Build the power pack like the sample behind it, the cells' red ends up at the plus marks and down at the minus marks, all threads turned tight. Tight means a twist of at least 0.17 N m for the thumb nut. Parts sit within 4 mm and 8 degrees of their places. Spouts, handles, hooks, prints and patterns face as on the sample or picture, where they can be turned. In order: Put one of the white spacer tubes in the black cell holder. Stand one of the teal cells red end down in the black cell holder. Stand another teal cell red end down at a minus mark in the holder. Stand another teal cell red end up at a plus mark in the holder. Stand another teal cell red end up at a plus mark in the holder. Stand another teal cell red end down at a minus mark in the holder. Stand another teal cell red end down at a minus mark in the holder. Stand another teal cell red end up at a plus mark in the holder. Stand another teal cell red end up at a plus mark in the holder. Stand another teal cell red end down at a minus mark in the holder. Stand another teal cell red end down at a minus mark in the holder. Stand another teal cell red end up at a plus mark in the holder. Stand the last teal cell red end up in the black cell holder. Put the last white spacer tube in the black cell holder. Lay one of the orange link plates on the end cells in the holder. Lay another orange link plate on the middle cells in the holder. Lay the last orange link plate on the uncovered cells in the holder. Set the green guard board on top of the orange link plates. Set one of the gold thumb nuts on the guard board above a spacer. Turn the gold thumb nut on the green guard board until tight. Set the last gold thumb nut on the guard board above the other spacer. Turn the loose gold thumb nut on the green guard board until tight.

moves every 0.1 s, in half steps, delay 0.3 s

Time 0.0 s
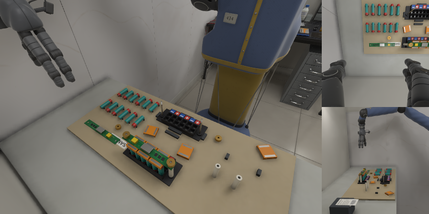C543 R414558362500600500577500436152t500408677i515590678m485590678e456460465

R503496500
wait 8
R506498501t500501500i500499500m500499500
R518500497t500509500i500491500m500491500
R534500492500498500500t500512500i500488500m500488500
R560502484500496500500t500511499i500489499m500489499
R584506479500494500500t500508499i500490499m500490499
R600508474500492500500t500507500i500489500m500489500e509498486
R606510472500492500500t500506500i500488500m500488500e511496482
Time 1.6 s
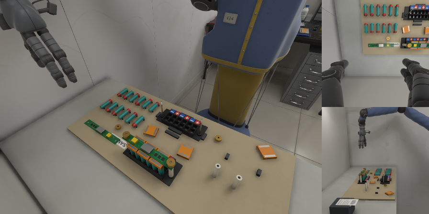C543 R417558361500600500577500436142t500417677i515581679m485581679e456460465

R608510471500492500500t500506500i500488500m500488500e511500477
R608510471500492500500t500507500i500488500m500488500e511504475
R608510471499492498500t500508500i500488500m500488500e513504471
R606510472499492498500t500509500i500488500m500488500
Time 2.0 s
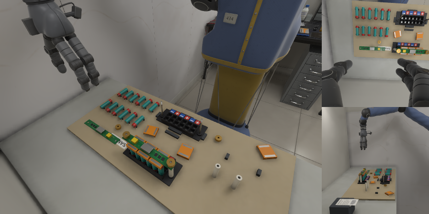C543 R440561355499600500581501441116t500427677i515566678m485566678e459458462

R606510472500492497500t500509500i500488500m500488500
R608510471500490497500t500509500i500488500m500488500
R608510471500492500500t500509500i500488500m500488500e525502460
R608508471500492500500t500509500i500488500m500488500e530500456
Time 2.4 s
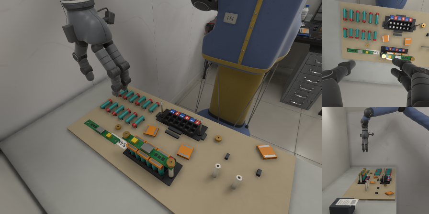C543 R459563349499600500584501445095t500436677i515553678m485553678e462457458

R609508473499492498500t500510500i500488500m500488500e529504454
R606510472499492498500t500512500i500488500m500488500e529508454
R606510472499492498500t500512500i500489500m500489500e532510452
R608510471499492498500t500512500i500495500m500495500e534510448
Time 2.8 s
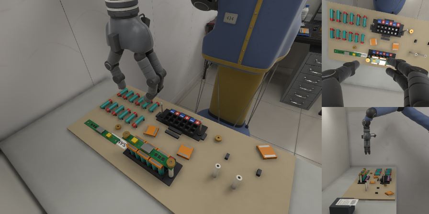C543 R482566342499600500587501451069t500447677i515539678m485539678e467457449

R608510471500492500500t500512500i500496500m500496500e540510446
R608510471500492500500t500512500e542512445
R606512472499492498500t500502499i500497499m500497499e544512445
R604510473499492498500t500507498i500492498m500492498e547510449
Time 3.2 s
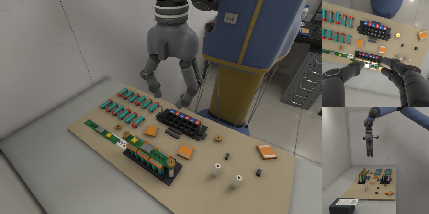C543 R505569336499600500590500456043t500461677i515526678m485526678e475457439

R600510474500492500500t500502500i500499500m500499500e550512449
R591508476500492500500t500509498i500496499m500496499e546512454
R569506482499494498500t500501501i500504501m500504501e532510466
R545504490t500501501i500503501m500503501
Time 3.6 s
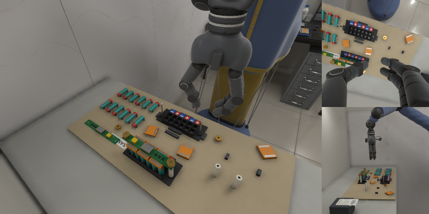C543 R531572329499600500593501463027t500472676i515521677m485521677e489459425

R519500496
R507498500
hold
hold
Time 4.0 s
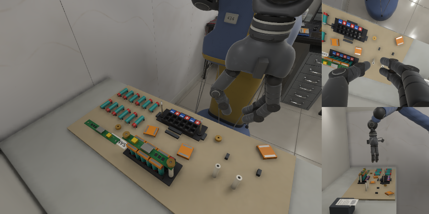C543 R543573325499600500594500466026t500475676i515523678m485523678e494460420

hold
hold
hold
R504496502
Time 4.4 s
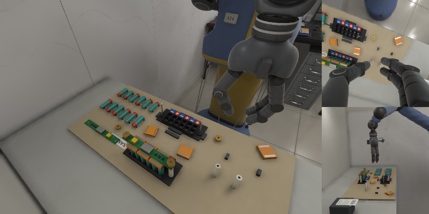C543 R544573325500600499594500466026t500475677i515524678m485524678e494460420

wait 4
R503500500
Re499500491
Re499494488
Re496492488
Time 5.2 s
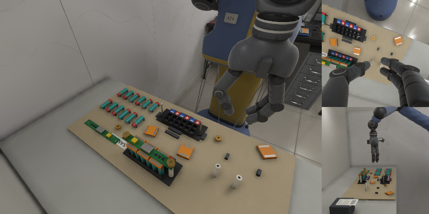C543 R544573325500600499594500466026t500475677i515524678m485524678e494460420

Re493494488
Re492492486
R503500500e494490485
Re494488485
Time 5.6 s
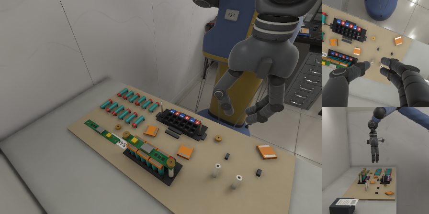C543 R544573325500600500594500466026t500475677i515524678m485524678e493458419

Re494486485
Re494486485
Re494488485
Re494490485
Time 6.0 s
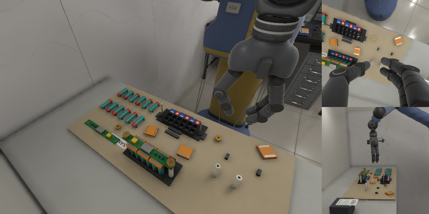C543 R544573325500600500594500466026t500475677i515524678m485524678e492455417

Re494490485
Re494488485
Re495486484
R503496500e497488485
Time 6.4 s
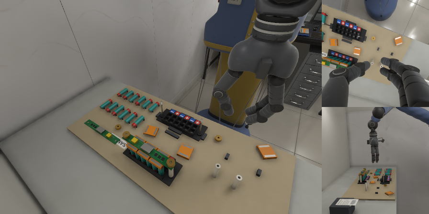C543 R544573325500600500594500466026t500475677i515524678m485524678e491451414

Re496492488
Re497494490
R503496500e499496491
Re500498493
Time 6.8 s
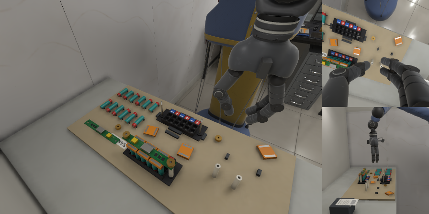C543 R544573325500600500594500466026t500475677i515524678m485524678e489447412

hold
hold
hold
hold
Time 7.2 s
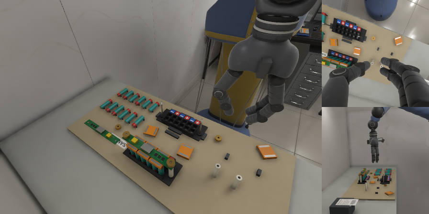C543 R544573325500600500594500466026t500475677i515524678m485524678e489445411

hold
R501496502
R498498501 B500501500
R497498502 B499502501
R497498502 B499503501
R495496504 B499503501
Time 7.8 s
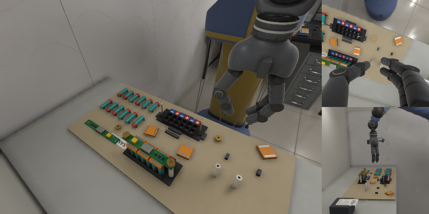C543 R544573325500600499594500466026t500475677i515524678m485524678e489445411

R491496504 B498504501
R488498507 B498505502
R489498508 B498505502
R488498507 B498506502
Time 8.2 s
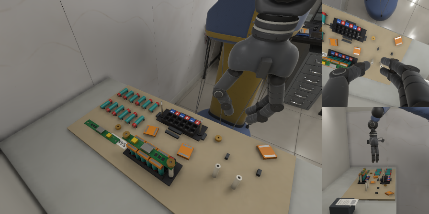C543 R544573325500600499594500466026t500475677i515524678m485524678e489445411

R485498506500502500500 B498507502
R483498507 B497507503
R480498510 B497508503
R478496511501502502500 B497509503
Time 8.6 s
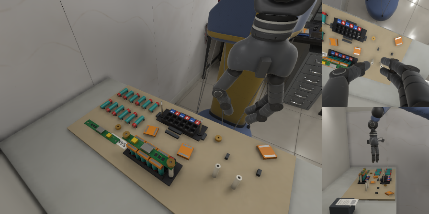C543 R543573325500600499594500466026t500475677i515524678m485524678e489445411

R477498509 B497509503
R477500509e485498511 B496509504
R474498512500502500500e482498513 B496510504
R472496513e481500514 B496511504
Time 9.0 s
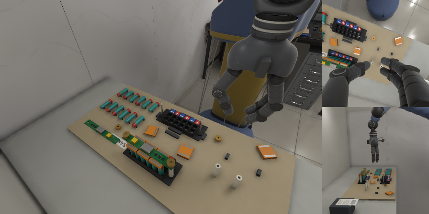C543 R544573325500600500594500466026t500475677i515524678m485524678e490445411

R472498513 B496512504
R469498512500502500500 B496512504
R468496514 B495512504
R466496515 B495513504
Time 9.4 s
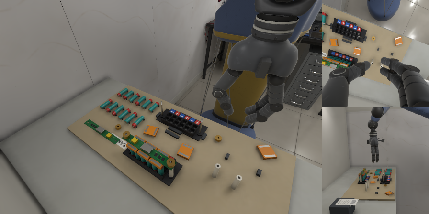C543 R544573325500600500594500466026t500475677i515524678m485524678e492444412

R466496515500502500500 B495513505
R465498513 B495513505
R462500515501502502500e481498519 B495514505
R462498515 B495515505
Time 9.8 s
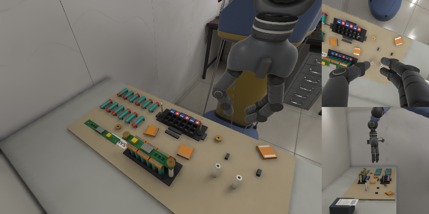C543 R543573325500600500594500466026t500475677i515524678m485524678e493444413

R465496516500502500500 B495515505
R460496517500504500500 B494515505
R459498518 B494515506
R460498517 B494515506
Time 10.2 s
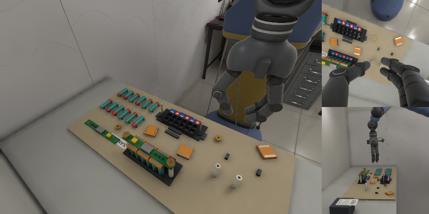C543 R544573325500600500594500466026t500475677i515524678m485524678e495443414

R460498517501502502500e481498521 B494516505
R459496518e480498524 B494516505
R459496518500502500500e478502524 B494516506
R457498519500504500500 B494516506
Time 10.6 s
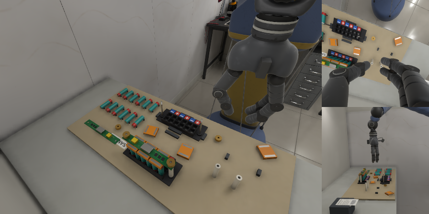C543 R543573325500600500594500466026t500475677i515524678m485524678e498443415

R456498517 B494517506
R456498517 B494517506
R459498518500502500500 B494516506
R457496519 B494516506
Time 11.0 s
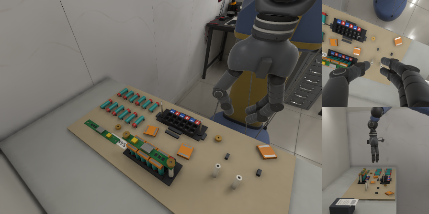C543 R544573325500600500594500466026t500475677i515524678m485524678e501443416

R457496519500502503500e482498523 B494517506
R457498519500504503500e484498522 B494517505
R460496517e482502523 B494516505
R457496516500502500500e479506525 B494516506
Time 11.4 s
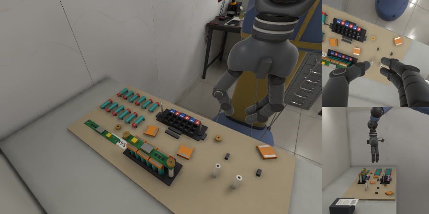C543 R544573325501600500594499466026t500475677i515524678m485524678e503444418

R456498517500502500500e479506523 B494516506
R459498518500502500500e481506521 B494516506
R460496517500502500500 B494516506
R461496518501502502500 B495515505
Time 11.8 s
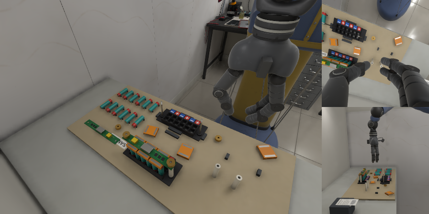C543 R544573325500600500594500466026t500475677i515524678m485524678e508443419

R461498518501502502500 B495515505
R460498517500502500500 B494515505
R462498515500502500500 B494515505
R465496516e487502519 B495514505
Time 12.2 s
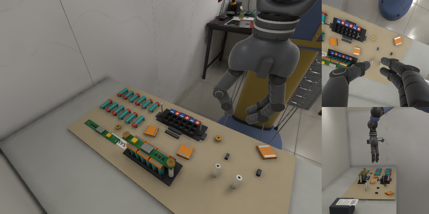C543 R544573325500600500594500466026t500475677i515524678m485524678e512443421

R466496515501502502500e490500517 B495513505
R463496514500504500500e486504518 B495513505
R466496515 B495513505
R468496514498502501500 B495513505
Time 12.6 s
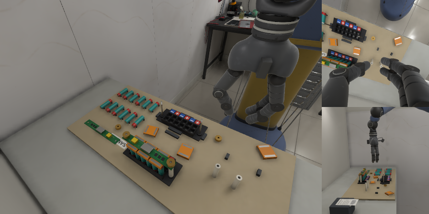C543 R544573325500600500594500466026t500475677i515524678m485524678e516444422

R471498514 B496512504
R471496514501502502500 B496512504
R471498511 B496511504
R474498512 B496511504
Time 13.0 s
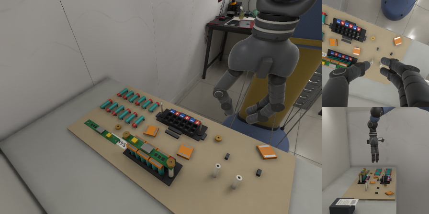C543 R544573325500600499594500466026t500475677i515524678m485524678e520444424

R475496513500502500500 B496510503
R477496512e492502513 B496509503
R478496511 B497509503
R480498510 B497509503
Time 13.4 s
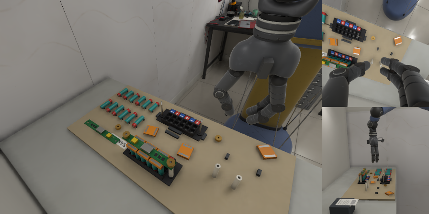C543 R544573325500600500594500466026t500475677i515524678m485524678e523445424

R483498507 B497508503
R483498507498502501500 B497507503
R484496509 B498506502
R487496509 B498505502
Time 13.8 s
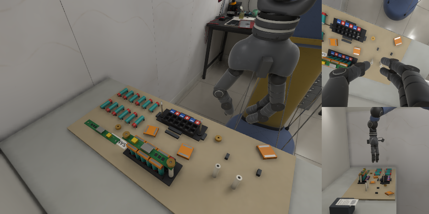C543 R544573325500600500594500466026t500475677i515524678m485524678e526444425

R489496505 B498505502
R492496503 B499504501
R495496504501502502500 B499504501
R495498504
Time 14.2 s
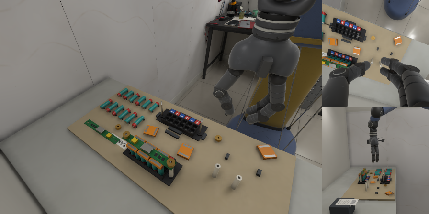C543 R544573325500600499594500466026t500475677i515524678m485524678e527445426

R497498502 B499502501
hold
R500496503
hold
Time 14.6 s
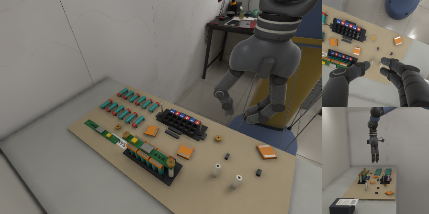C543 R544573325499600500594500466026t500475677i515524678m485524678e529445426

hold
hold
R503494500500498500500e495512496
R500494497500494500500e490520497
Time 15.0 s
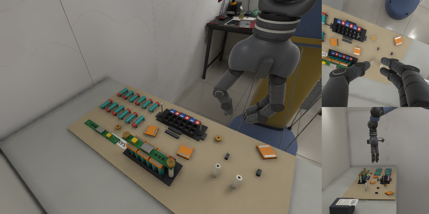C543 R544573325499600500594500466026t500475677i515524678m485524678e529445426

R497506492500488500500e489532491
R493522488500482500500e491538484
R490538480500474500500e488552477
R488550477500468500500e489556471
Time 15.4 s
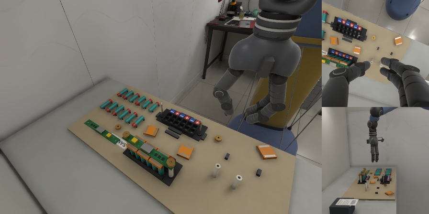C543 R544573324500600500595500469026t500475677i515524678m485524678e528447426

R488558477500464500500e492556471
R488560477498464501500e490564473
R488560477498464501500e494558472
R486558478498466501500e502546469
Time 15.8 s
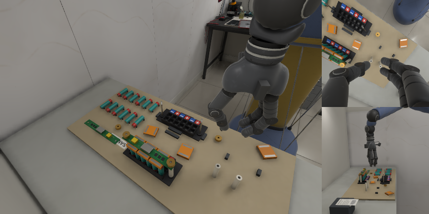C543 R541582320500600500599500489026t500475677i515524678m485524678e526456421

R488556477498466501500e499556471
R488556477498466501500e497562472
R489552481498472501500e503546473
R492546486497478500500
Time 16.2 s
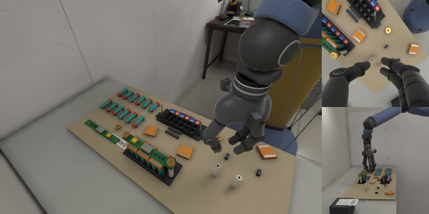C543 R537598314500600500598500520026t500475677i515524678m485524678e525470414

R497530492498486501500
R500516497500492500500
R503504498
hold
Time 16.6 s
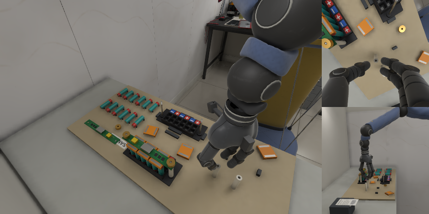C543 R534608311500600500594500535026t500475677i515524678m485524678e525476410

hold
hold
hold
hold
hold
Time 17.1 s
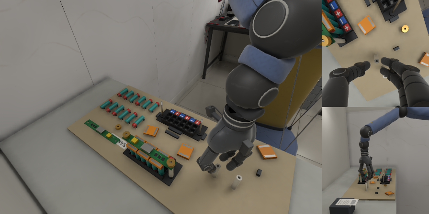C543 R534609310500600500593500537026t500475677i515524678m485524678e526477409

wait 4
Rt500502499i500498499m500498499
R506500501t500505498i500496499m500496499
R506508501498500501500t500502500i500499500m500499500
R506516501t500504499i500497499m500497499
R506520501t500507498i500494498m500494498
R504520499t500498501i500501501m500501501
R503516500
R503510500e500524493
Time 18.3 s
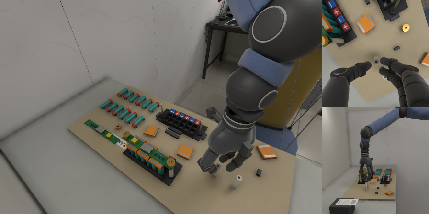C543 R535611310500600500593500537021t500478676i515521677m485521677e526479409

Re498522497
R504498502
hold
hold
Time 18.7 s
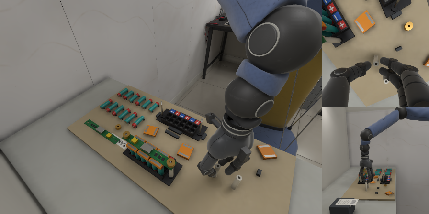C543 R535616310500600500593500537022t500477677i515522678m485522678e525482408

hold
Rt500505500i500494500m500494500
hold
Rt500505500i500494500m500494500
Rt500505500i500494500m500494500
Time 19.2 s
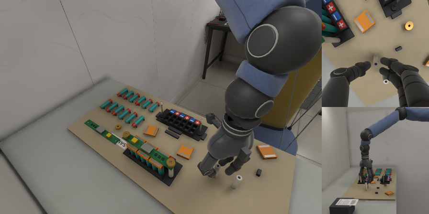C543 R535616310500600500593500537023t500477677i515522678m485522678e525483409

Rt500505500i500494500m500494500
Rt500505500i500494500m500494500
Rt500500499i500499499m500494499
Rt500503499i500496498m500498499
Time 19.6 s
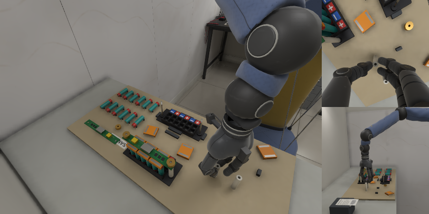C543 R535616310500600500593500537010t500482677i515515679m485515679e525483409

Rt500506497i500493497m500497498
Rt500510497i500491497m500496498
Rm500496498
Rt500508497i500490497
